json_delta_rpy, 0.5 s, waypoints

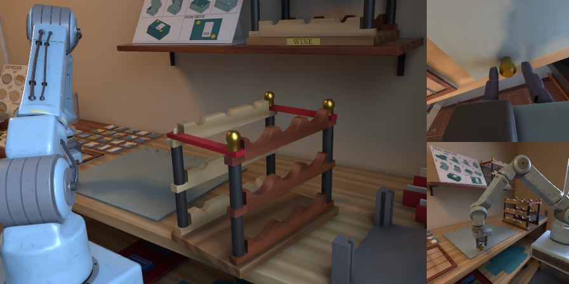R 386 430 41, 1 0 -100, -26 -97 0, 37. Camera -258 -655 492, 74 60 -30, 61 -79 -6

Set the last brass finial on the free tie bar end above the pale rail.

{"arm": {"position": {"x": -0.6, "y": -1.9, "z": -10.0}, "rotation": {"roll": 0.1, "pitch": -0.1, "yaw": 0.5}, "grip": 0.00}}
